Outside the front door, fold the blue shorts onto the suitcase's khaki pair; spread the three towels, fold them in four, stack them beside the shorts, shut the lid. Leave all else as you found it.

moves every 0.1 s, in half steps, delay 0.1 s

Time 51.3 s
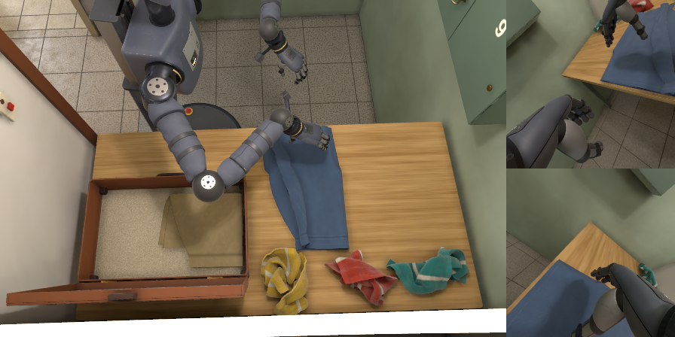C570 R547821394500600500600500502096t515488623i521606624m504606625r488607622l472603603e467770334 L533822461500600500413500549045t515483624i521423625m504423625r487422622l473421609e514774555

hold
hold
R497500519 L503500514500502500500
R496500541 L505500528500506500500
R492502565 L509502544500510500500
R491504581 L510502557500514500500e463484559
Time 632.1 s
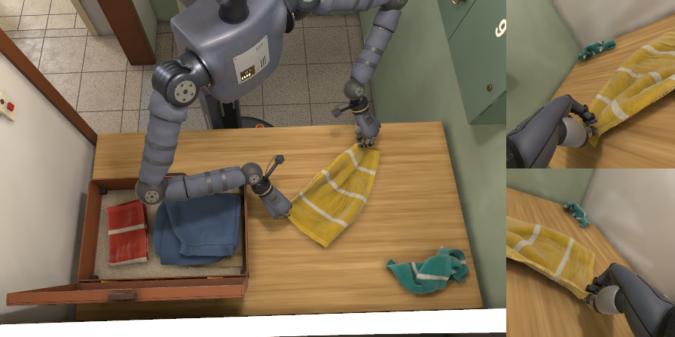C570 R526838337516599504566492425000t514545624i522554627m503551626r488547622l472549609e423780335 L598838400497599487434508575000t516456624i523443626m510441627r488451622l473449610e611746485

R506520494505500513500 L506520494512500508500
R504516493505500511500 L506516494510500507500
R503510495504500508500 L505510496506500506500
L504506498
R501502498 L503502499
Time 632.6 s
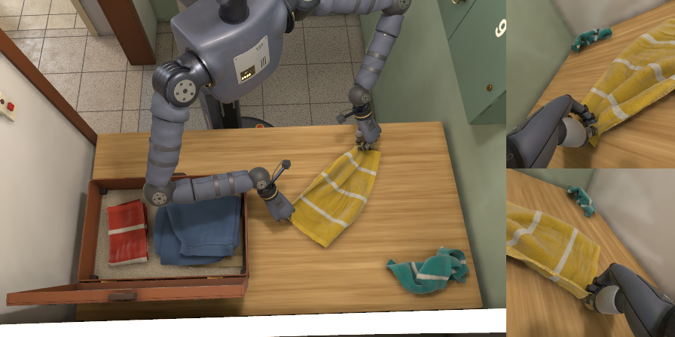C570 R527843336506599510566503425000t514545624i522554627m503551626r488547622l472549609e429781334 L599842399490599495434497575000t516456624i523443626m510441627r488451622l473449610e612746481

hold
hold
R502492497e503492492 L503494499
R503484495499500497500 L505486496501500498500
R506476492499500494500 L507478493499500497500
